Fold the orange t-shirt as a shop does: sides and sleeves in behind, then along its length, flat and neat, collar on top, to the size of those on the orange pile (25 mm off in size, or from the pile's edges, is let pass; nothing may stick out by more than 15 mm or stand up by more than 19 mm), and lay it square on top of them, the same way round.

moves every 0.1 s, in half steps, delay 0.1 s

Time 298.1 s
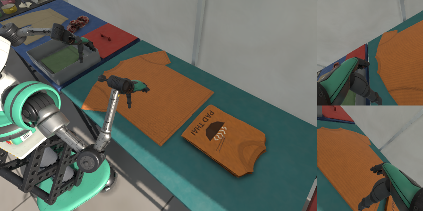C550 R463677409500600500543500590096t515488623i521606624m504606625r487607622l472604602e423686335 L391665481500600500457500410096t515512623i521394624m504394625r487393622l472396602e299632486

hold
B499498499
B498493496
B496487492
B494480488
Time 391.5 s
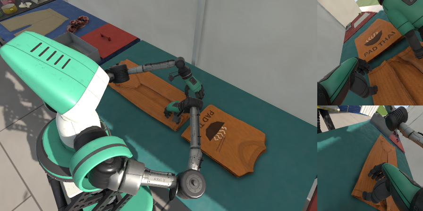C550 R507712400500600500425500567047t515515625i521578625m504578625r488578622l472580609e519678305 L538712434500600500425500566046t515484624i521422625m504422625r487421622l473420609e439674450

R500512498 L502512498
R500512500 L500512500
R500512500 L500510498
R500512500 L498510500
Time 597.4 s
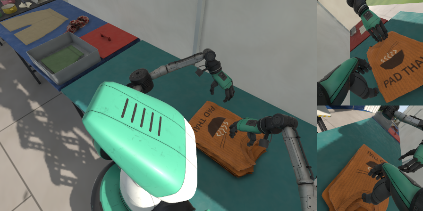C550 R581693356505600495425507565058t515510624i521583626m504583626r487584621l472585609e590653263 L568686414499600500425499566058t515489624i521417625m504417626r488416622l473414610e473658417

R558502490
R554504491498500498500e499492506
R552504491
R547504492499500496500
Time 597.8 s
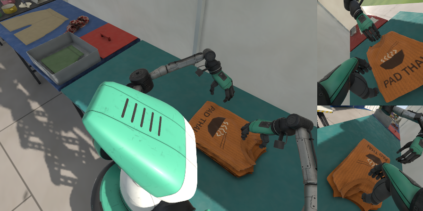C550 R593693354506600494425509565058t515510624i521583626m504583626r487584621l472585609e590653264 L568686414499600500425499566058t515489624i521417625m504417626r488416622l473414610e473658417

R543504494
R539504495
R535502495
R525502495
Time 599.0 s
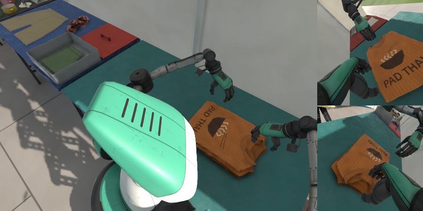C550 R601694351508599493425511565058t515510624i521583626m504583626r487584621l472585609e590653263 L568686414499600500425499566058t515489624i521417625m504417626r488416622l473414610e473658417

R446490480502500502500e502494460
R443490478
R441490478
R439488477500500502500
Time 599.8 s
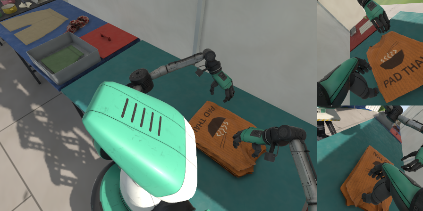C550 R578690342507600495425509565057t515510624i521583626m504583626r487584621l472585609e591652249 L568686414499600500425499566058t515489624i521417625m504417626r488416622l473414610e473658417

R452490481499500504500e499494482
R460492484e498498484 Le500492502
R467494487502500502500
R481496493
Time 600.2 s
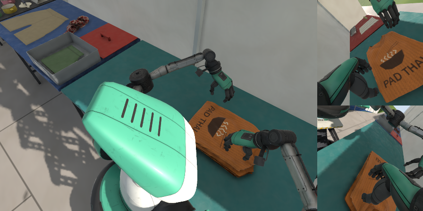C550 R568688338506600494425508565057t515510624i521583626m504583626r487584621l472585609e590651245 L568686414499600500425499566058t515489624i521417625m504417626r488416622l473414610e473658417

R490500497500500500500
hold
hold
R503492496t500497500i500503500m500503500r500503500l500503500 L492492501t500503500i500497500m500498500r500497500l500497500
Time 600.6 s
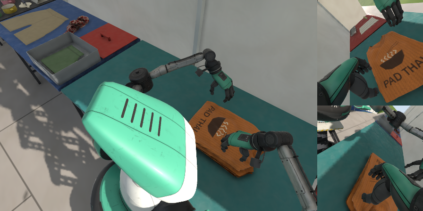C550 R565688337506600495425508565057t515510624i521583626m504583626r487584621l472585609e590651244 L568686414499600500425499566058t515489624i521417625m504417626r488416622l473414610e472657417

R503486492t500492500i500508500m500508500r500508500l500508498 L484486500t500508500i500492500m500492500r500492500l500493498
R504480488t500486500i500514500m500514500r500513500l500511497 L476480501t500514500i500487500m500487500r500486500l500489496
R504480486502500502500t500483500i500513501m500517500r500517500l500513494 L474478500t500517500i500484500m500483500r500484500l500488495
R504476486t500484499i500514499m500516500r500516500l500512495 L471474502t500516499i500487500m500484500r500487500l499488494
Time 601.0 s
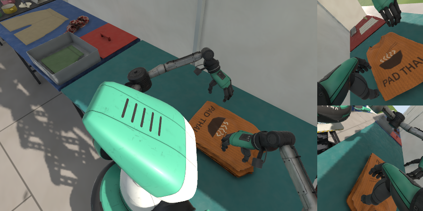C550 R566686336506600495425508565072t515503624i521591626m504591626r487591621l472592608e590650243 L565684414499600500424499566072t515496624i521409626m504409626r488409622l473408608e470657418

R506474485i500509498l500508496 L469472502i500492499r500492500l499492496
R506472485 L465472501i500496499r500495500
R506470483 L462470501r500497500
R505470480502500502500 L462468501
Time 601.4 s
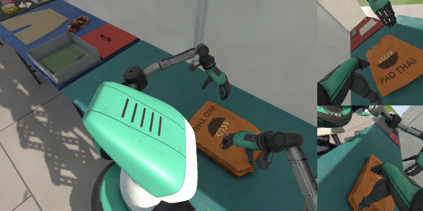C550 R567681333505600496425506565096t515488623i521603625m504606626r487607622l472604602e589649241 L559679415500600501425499566096t515512623i521396625m504394626r488395622l472396602e465655419

R507468481 L462466501
R507468481 L461468503
R507468481e496484487 L461466503
R507468481 L462468501
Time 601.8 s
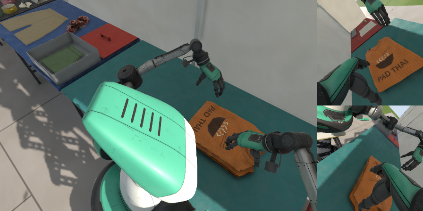C550 R569674330504600497425505566096t515488623i521602625m504606626r487607622l472604602e589648238 L551672415500600501424499566096t515512623i521395625m504394626r488393622l472396602e459654419

R506470483502500502500 L462470501498500500500
R506470483 L465470501
R506472485 L467472502
R504474486 L469474502
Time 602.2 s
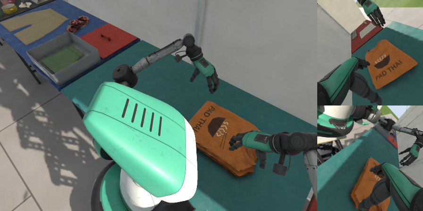C550 R570668326503600498425504566096t515488623i521602625m504606626r487607622l472604602e588646235 L543666416500600500425500566096t515512623i521395625m504394626r488393622l472396602e453653420

R504478486 L471476502
R504482488 L476480501
R503484490 L480484499
L490490501
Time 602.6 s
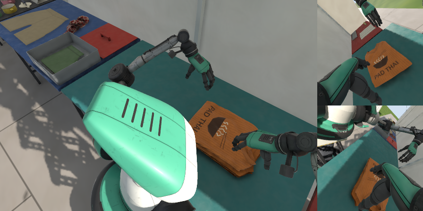C550 R571664323503600498425504566096t515488623i521602625m504606626r487607622l472604602e587645234 L538661416500600500425500566096t515512623i521395625m504394626r488393622l472396602e450652419

R500496498
L500500500
hold
R500500500502500500500
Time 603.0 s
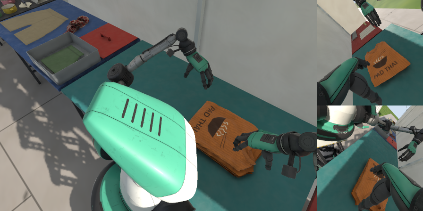C550 R571663323503600497425504566096t515488623i521602625m504606626r487607622l472604602e587645234 L536660416500600500425500566096t515512623i521395625m504394626r488393622l472396602e449651419

hold
hold
hold
hold
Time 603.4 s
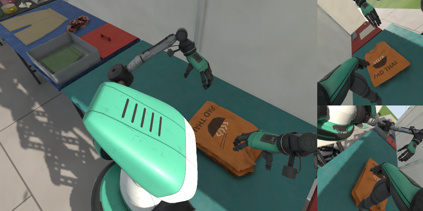C550 R571663323503600498425503566096t515488623i521602625m504606626r487607622l472604602e587645233 L536660416500600500425500566096t515512623i521395625m504394626r488393622l472396602e449651419

hold
hold
hold
hold
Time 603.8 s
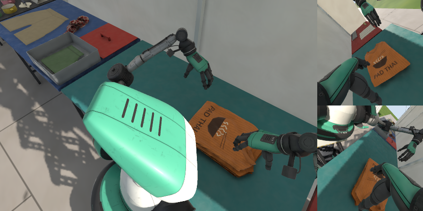C550 R571663323503600498425503566096t515488623i521603625m504606626r487607622l472604602e587645233 L536660416500600500425500566096t515512623i521395625m504394626r488393622l472396602e449651419

hold
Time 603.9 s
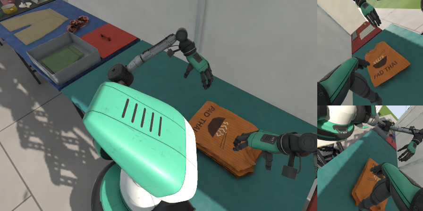C550 R571663323503600498425503566096t515488623i521603625m504606626r487607622l472604602e587645233 L536660416500600500425500566096t515512623i521395625m504394626r488393622l472396602e449651419

hold
hold
hold
hold
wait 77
done
